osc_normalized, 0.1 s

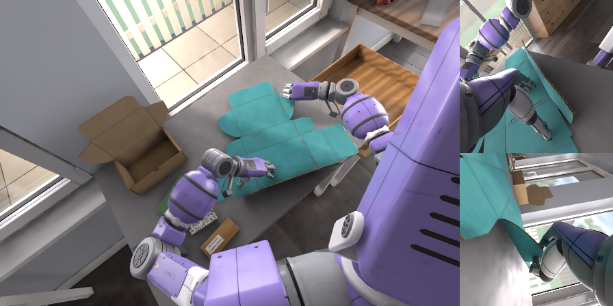R 702 -102 54, 74 35 -57, -8 89 44, 0, tips 18 34 106, 20 49 107, 6 45 63, -10 42 56. L 400 106 18, 2 3 -100, -4 100 3, 96, tips 15 12 123, 21 -106 124, 3 -107 124, -13 -107 122. Base. Camera 129 151 795, 46 2 -89, -23 -96 -14

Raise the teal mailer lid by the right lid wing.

[-0.033, 0.000, 0.078, 0.005, -0.069, 0.028, 1.00, 0.000, 0.000, 0.000, 0.000, 0.000, 0.000, 0.000, 0.000, 0.000, 0.000, 0.000, 0.000, 0.000, 0.000, 0.000, 0.000, 0.000, 0.000, -1.00, 0.000, 0.000, 0.000, 0.000, 0.000, 0.000, 0.000, 0.000, 0.000, 0.000, 0.000, 0.000, 0.000, 0.000, 0.000]
